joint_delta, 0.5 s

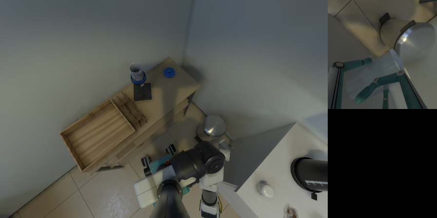R joints -41 -10 39 110 5 -47 18, 7 -565 488, 12 -43 -90, 59 -69 41, 84, tips 0 -39 200, -38 -22 122, -47 40 201. Torso joints 280. Base. Camera 106 -29 1778, 33 -15 -93, -41 -91 0

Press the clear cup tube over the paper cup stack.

R643524483599401236589485t500522496i500500500m522474498 B500500500
